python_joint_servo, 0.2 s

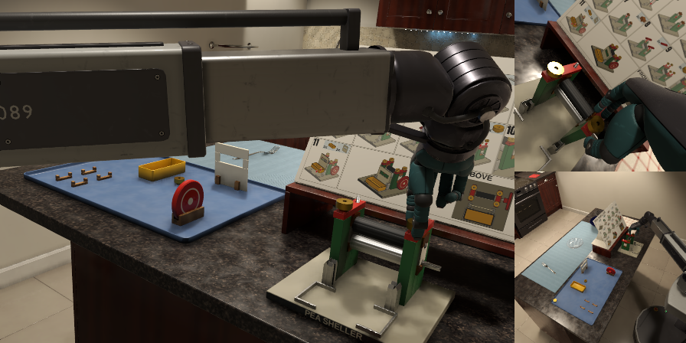R joints 32 95 156 33 -77 -65, 678 -267 141, 1 -1 -100, 86 51 1, 40, tips 15 20 122, 24 75 123, 7 75 123, -8 32 78, -18 32 70. Torso joints 702. Base. Camera 88 -548 381, 67 69 -29, 73 -68 7
arm.servo_j([0.556, 1.657, 0.156, 0.576, -1.349, -1.131])
arm.gripper.move(0.040)
arm.move_thumb(0.015, 0.020, 0.122)
arm.move_index(0.024, 0.075, 0.123)
arm.move_middle(0.007, 0.075, 0.123)
arm.move_ring(-0.008, 0.032, 0.078)
arm.move_little(-0.018, 0.032, 0.070)
torso.move(0.702)
base.move(0.000, 0.000, 0.000)

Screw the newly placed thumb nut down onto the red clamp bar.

arm.servo_j([0.559, 1.656, 0.158, 0.582, -1.358, -1.132])
arm.move_index(0.023, 0.075, 0.123)
arm.move_ring(-0.009, 0.031, 0.078)
arm.move_little(-0.018, 0.032, 0.071)
